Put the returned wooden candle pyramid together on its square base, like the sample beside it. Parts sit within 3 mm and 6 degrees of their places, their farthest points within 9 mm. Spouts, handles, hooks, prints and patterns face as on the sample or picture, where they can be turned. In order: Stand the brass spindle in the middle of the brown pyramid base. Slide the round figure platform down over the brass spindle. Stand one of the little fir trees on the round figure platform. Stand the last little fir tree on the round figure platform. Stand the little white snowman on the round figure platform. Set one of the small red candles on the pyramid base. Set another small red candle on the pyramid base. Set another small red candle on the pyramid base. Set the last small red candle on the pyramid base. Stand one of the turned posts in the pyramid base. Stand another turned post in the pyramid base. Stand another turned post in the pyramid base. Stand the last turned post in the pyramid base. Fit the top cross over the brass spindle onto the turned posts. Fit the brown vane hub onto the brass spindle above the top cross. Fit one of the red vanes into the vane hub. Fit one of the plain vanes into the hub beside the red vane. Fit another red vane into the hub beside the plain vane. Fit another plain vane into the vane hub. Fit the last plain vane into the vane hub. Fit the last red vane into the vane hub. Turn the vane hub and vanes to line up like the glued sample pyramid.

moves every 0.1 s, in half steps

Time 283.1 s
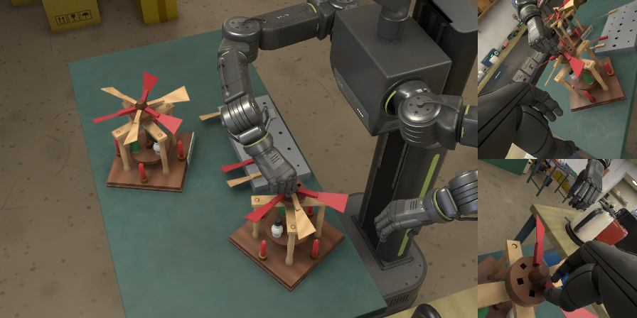C549 R524752444507600495571492430003t514530604i513553605m506538552r491536547l481535542e500718535 L580744411500600500596500473036t512485604i518437605m503436605r490436602l477434592e665709438

R491424533500508500500t499493500m500499505r500499503l501499503
R485458564502512501500t499493500l501498504
R476504593501514502500i499501500m500500505r500498505l501497504
R470540614501514502500t499498500m499500505r500500504l500499504e453506616
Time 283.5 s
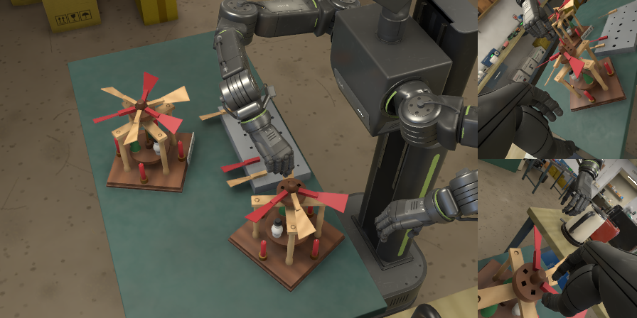C549 R521744453505600496566493426011t513523604i513557605m506537557r492534550l482533546e497711544 L580744411500600500596500473036t512485604i518437605m503436605r490436602l477434592e665709438

R468552622502512501500i499500500m499500505r500500503e460512624
R470554624502512501500m500499503r500500503l500500502
R470554624504512501500m500500502r500500502
R470554624504514501500t500499500l501500501
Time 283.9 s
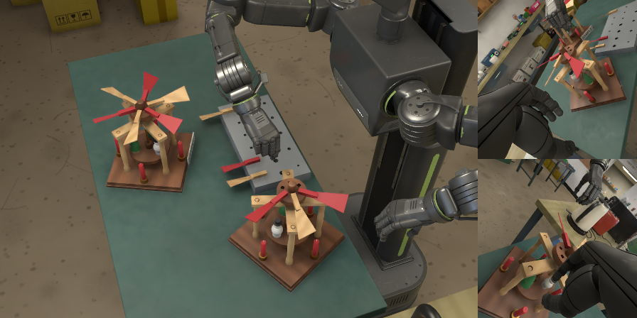C549 R515753474504600495560494420011t513522604i512557605m505536562r492534554l482533549e490714567 L580744411500600500596500473036t512485604i518437605m503436605r490436602l477434592e665709438

R470556624504514501500r500500501e496526625
R470556624504512501500e505528623
R470556624504512501500e515526624
R470556622504512501500e524526622
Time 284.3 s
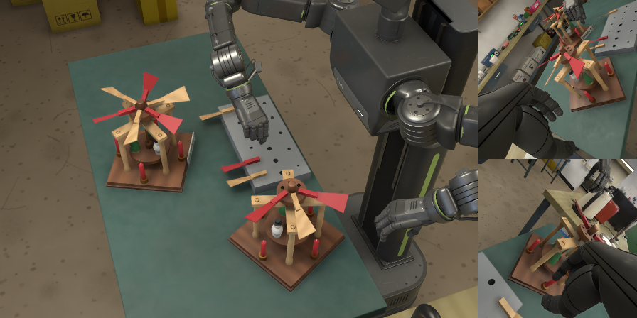C549 R510762495503600497554496416012t513522604i512557605m505536562r492534555l482533550e491719589 L580744411500600500596500473036t512485604i518437605m503436605r490436602l477434592e665709438

R470556622504512501500e533532620
R470556622504512501500e542530616
R468556624504512501500e551532614
R468556624504514501500e560528611
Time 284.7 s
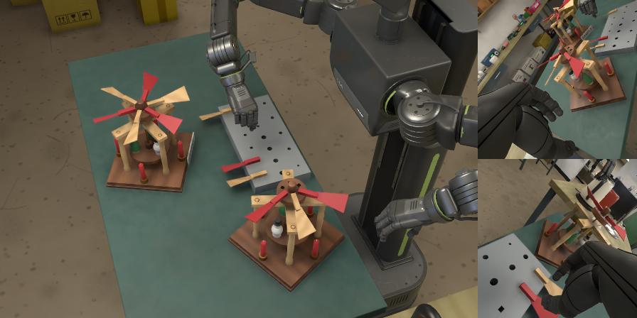C549 R504772516502600498547497412012t513522604i512557605m505536562r492534555l482533550e498724610 L580744411500600500596500473036t512485604i518437605m503436605r490436602l477434592e665710438

R468556624504514501500e567526606
R470556624504514501500
R470554622504512501500
R471554621503512503500
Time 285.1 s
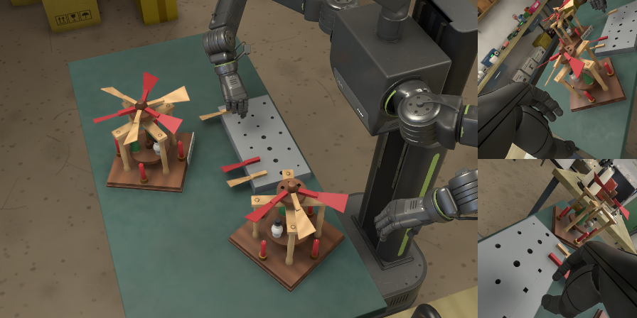C549 R498781537502600499539498408012t513521604i512557605m505536562r492534555l482533550e510729627 L580744411500600500596500473036t512485604i518437605m503436605r490436602l477434592e665709438

R472552615503512503500
R477544597501510502500
R483532574502508501500
R489518543
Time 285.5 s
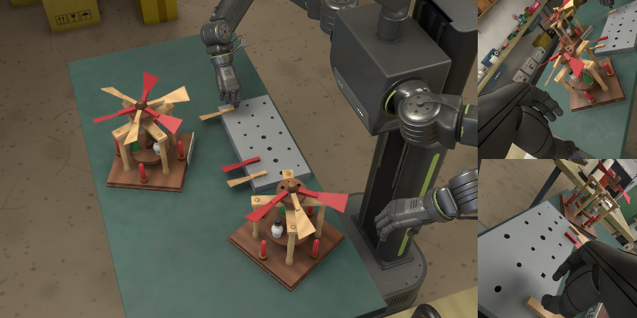C549 R494789553500600499534499406012t513521604i512557605m505536562r492534555l482533550e522731637 L580743412500600500596500473036t512485604i518437605m503436605r490436602l477434592e665709438

hold
hold
hold
hold
hold
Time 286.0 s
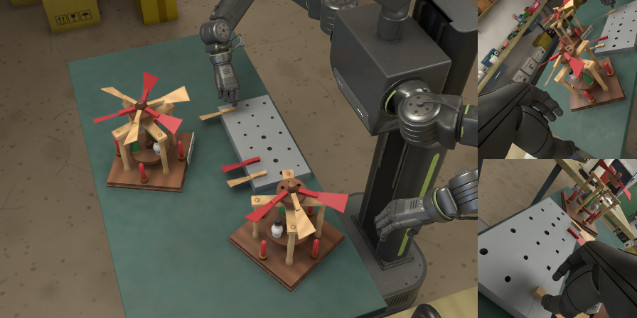C549 R493790557500600500533500406012t513521604i512557605m505536562r492534555l482533550e523731638 L580744412500600500596500473036t512485604i518437605m503436605r490436602l477434592e665709438

R502516501
R502532499t500502500i500497500
R502542499t500504500i500495500
R502540501i501495500
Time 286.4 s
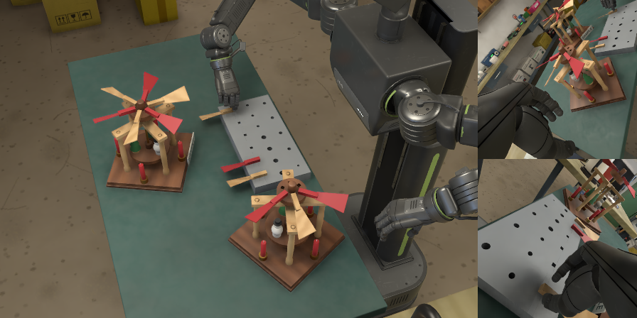C549 R493796557501600500533500406009t513524604i513554606m505536562r492534555l482533550e522732637 L580744412500600500596500473036t512485604i518437605m503436605r490436602l477434592e665709438

R502526501t500504500i501494500
Rt500503500i501494500
Rt500503500i500495500
Rt500503500i501494500
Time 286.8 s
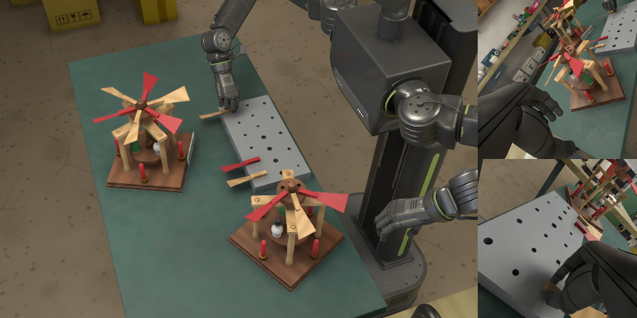C549 R494798557500600500533500406003t513527604i513549606m505536562r492534555l482533550e521733637 L580744412500600500596500473036t512485604i518437605m503436605r490436602l477434592e665709438

Rt500500501i500498499
Rt500504499i501493498m500500499
R499500502t501508497i502490495m500500497r500500497l500500498
R499496502t501509497i502490496
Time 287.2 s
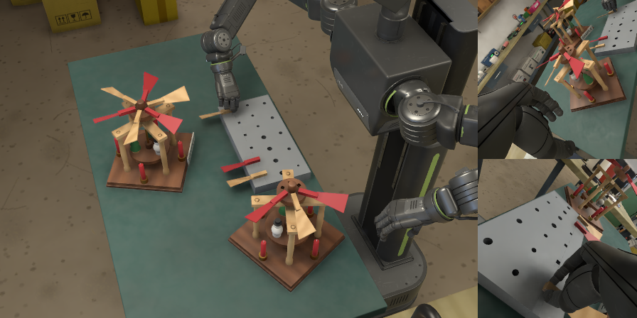C549 R493798557500600500533500406001t513528604i514547606m505537560r492534554l482533549e521733637 L580744411500600500596500473036t512485604i518437605m503436605r490436602l477434592e665709438

R499480502t501509497i502489496m500500497l501500498
R502458499m500500497r500500498l501500498
R506444483499504502500r500500498
R512438462502508501500m500500497r500500498l500500498
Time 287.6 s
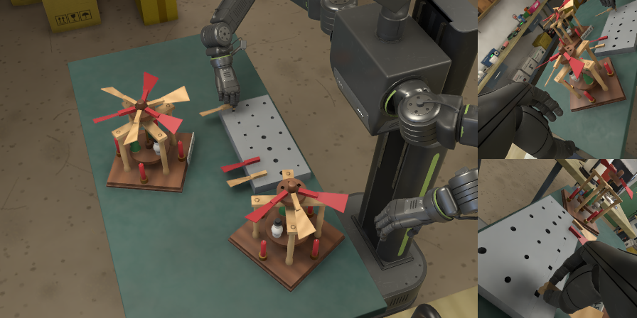C549 R494793556500600500532500405001t513528604i514547606m505537557r492534552l483533547e522732638 L580744412500600500596500473036t512485604i518437605m503436605r490436602l477434592e665709438

R520440431502514501500e467482477
R527444404502518501500i501490497m500500498r500500498l500500498e448478462
R534446387500520500500m500500498r500500498e436478444
R535446381499522502500e429476432
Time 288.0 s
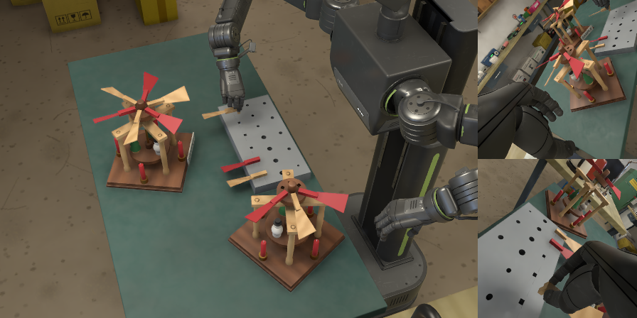C549 R497783542500600502523502403001t513528604i514547606m505537555r492534549l482533545e514729632 L580744412500600500596500473036t512485604i518437605m503436605r490436602l477434592e665709438

R535446381499522502500e427474423
R535446381499522502500m500501498r500501498l500501499e427464409
R535446381498522501500e430462395
R536446379498522501500e436456390
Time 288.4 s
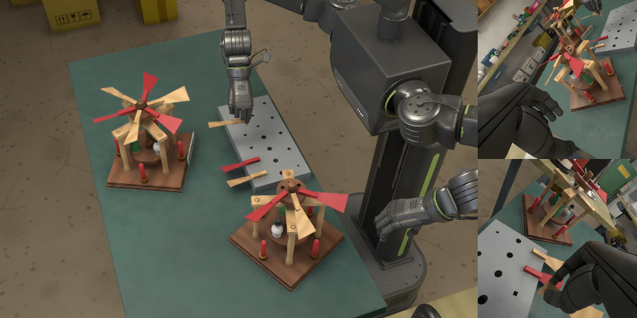C549 R504772518499600502508502400002t513528604i514547606m505538553r492535548l482534544e502723616 L580744411500600500596500473036t512485604i518437605m503436605r490436602l477434592e665709438

R536446379498524499500e444450380
R535446381500524500500e453452370
R535446381500524500500r499501499l500501499e465452365
R535446381499522502500e478450364
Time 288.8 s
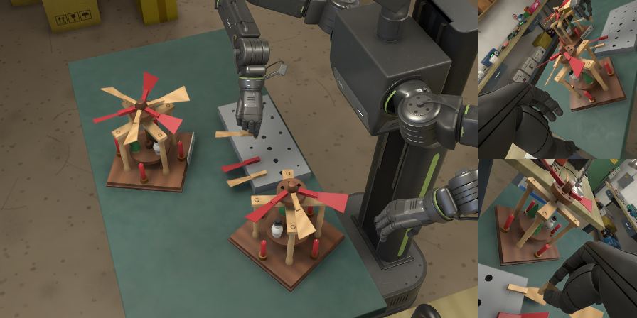C549 R510763497499600503494503400002t513528604i514547606m505538552r492535547l482535543e493714594 L580744411500600500596500473036t512485604i518437605m503436605r490436602l477434592e665709438

R535446381499522502500
R535446381499522502500
R535446381499524502500
R535446381499524502500
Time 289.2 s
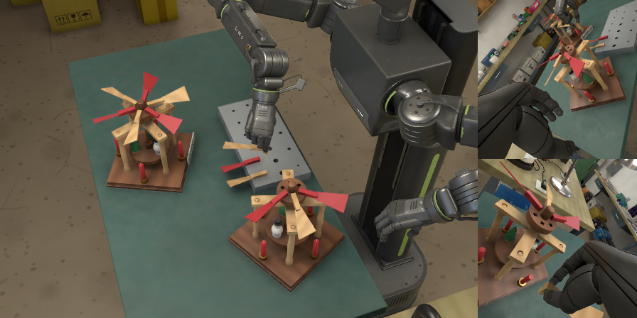C549 R516754476499600504481504402002t513528604i514547606m505538552r491536547l482535543e492706571 L580744411500600500596500473036t512485604i518437605m503436605r490436602l477434592e665709438

R535446383500522500500e535456373
R535446383498522499500e546458378
R532456393498522501500
R529472406498520501500
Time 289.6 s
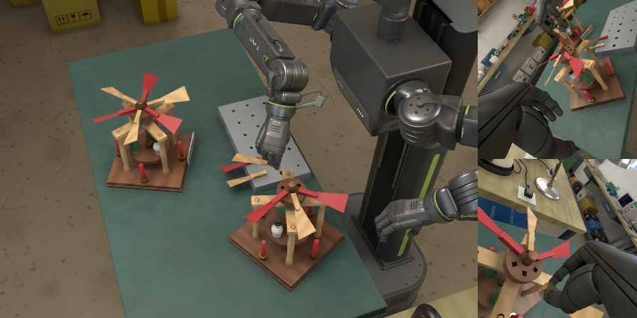C549 R521746456499600505468504405002t513528604i514547606m505538552r491536547l482535543e499699549 L580744411500600500596500473036t512485604i518437605m503436605r490436602l477434592e665709438

R519498435
R510520463
R503522488
R500512500500502500500t502509497r500501500
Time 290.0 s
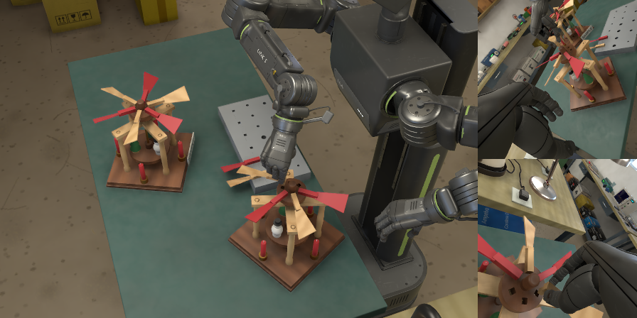C549 R523748449499600505464504407002t513528604i514547606m505538552r491536547l482535543e503699540 L580744411500600500596500473036t512485604i518437605m503436605r490436602l477434592e665709438

hold
R501500502
hold
R501500502498500501500
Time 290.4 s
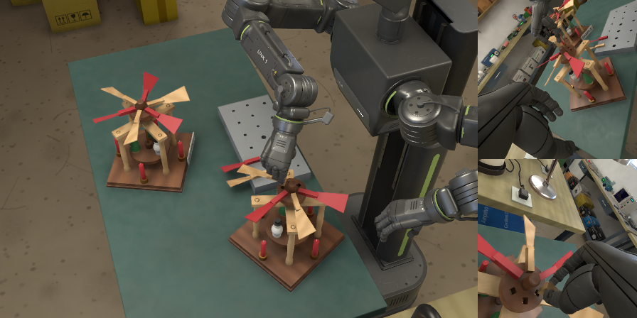C549 R523748449499600505464504407002t513528604i514547606m505538552r491536547l482535543e503700540 L580744411500600500596500473036t512485604i518437605m503436605r490436602l477434592e665709438

R501502502
R501506502495502503500
R501508502495504503500
R501508502495504503500
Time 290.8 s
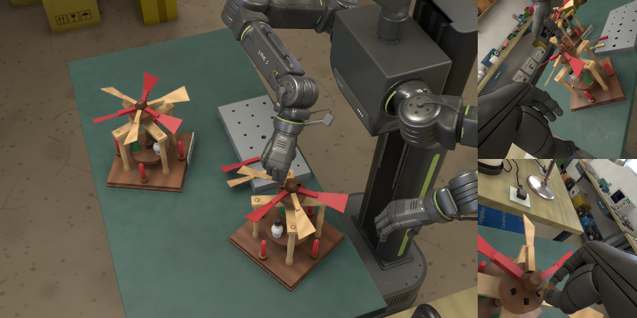C549 R523750449498600502462501407002t513528604i514547606m505538552r491536547l482535543e503700540 L580744411500600500596500473036t512485604i518437605m503436605r490436602l477434592e665709438

hold
R501500504498502501500
hold
hold
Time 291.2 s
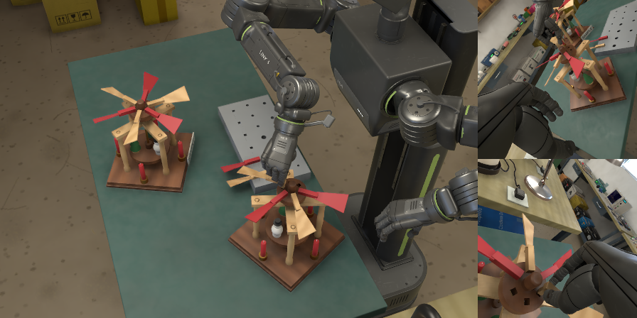C549 R523750449497600501461500408002t513528604i514547606m505538552r491536547l482535543e503700540 L580744411500600500596500473036t512485604i518437605m503436605r490436602l477434592e665709438

hold
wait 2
R501502502500498500500t502513496i502487494
R501506502t502514496i502486494e494514498
R501508504498498499500e490522499
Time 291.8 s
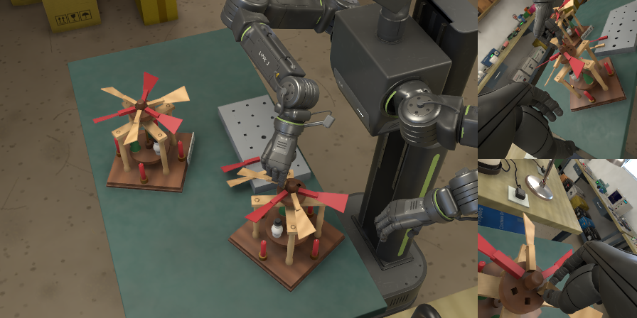C549 R523751449497600501462500408002t513528604i514546606m505538552r491536547l482535543e503700540 L580744411500600500596500473036t512485604i518437605m503436605r490436602l477434592e665709438

R501508504496500499500e487528503
R501508504494500498500
R499510504
R499508504496500499500
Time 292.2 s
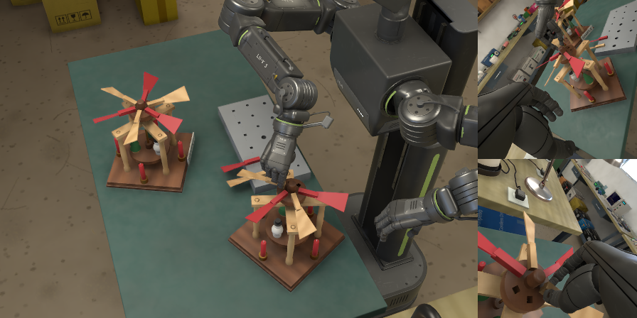C549 R523752449498600499462498408002t513528604i514546606m505538552r491536547l482535543e501704541 L580744411500600500596500473036t512485604i518437605m503436605r490436602l477434592e665709438

hold
hold
hold
R502502501502500499500t503518494i502483493m500500501
